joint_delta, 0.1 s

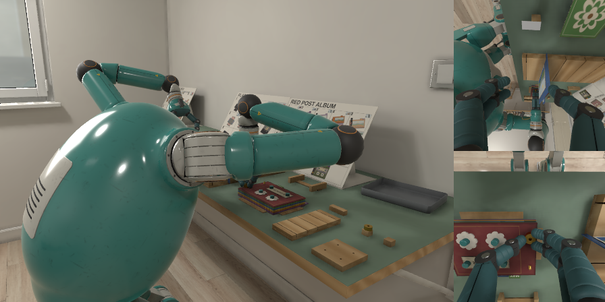R joints 113 51 -55 132 -78 102 -163, 341 -60 45, 0 1 -100, -2 100 1, 7, tips 0 -14 145, 12 11 146, -12 10 146. L joints 84 140 -49 130 -16 70 6, 306 269 148, -3 -64 -77, 100 -4 0, 62, tips 0 40 146, 12 -39 147, -12 -39 147. Torso joints 320. Base. Camera -255 -822 378, 55 80 -24, 83 -56 0

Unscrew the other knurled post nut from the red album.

R500500499499499499510493t500501500i500500500m500500500 L500500500499500500500501t500500500i500500500m500500500 B500500500
